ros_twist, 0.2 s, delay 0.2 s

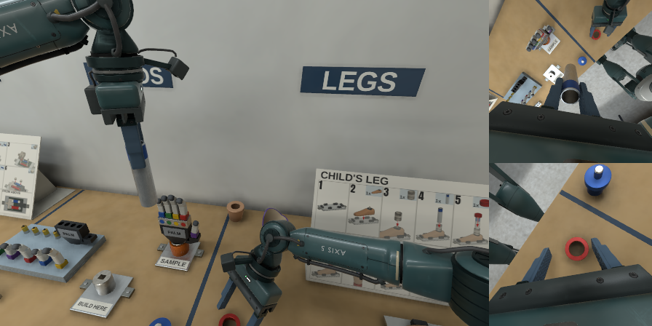R 380 92 50, -40 38 -83, 70 71 -1, 74. L 421 254 402, 0 1 -100, -86 -50 0, 29. Base. Camera 119 17 570, 87 17 -47, 19 -98 0

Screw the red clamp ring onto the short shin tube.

right_twist: {linear: {x: 0.008, y: 0.010, z: -0.018}, angular: {x: -0.02, y: 0.00, z: 0.00}}
right_gripper: {position: 0.074}
left_twist: {linear: {x: 0.000, y: 0.000, z: 0.000}, angular: {x: 0.00, y: 0.00, z: 0.00}}
left_gripper: {position: 0.000}
cmd_vel: {linear: {x: 0.000, y: 0.000}, angular: {z: 0.00}}
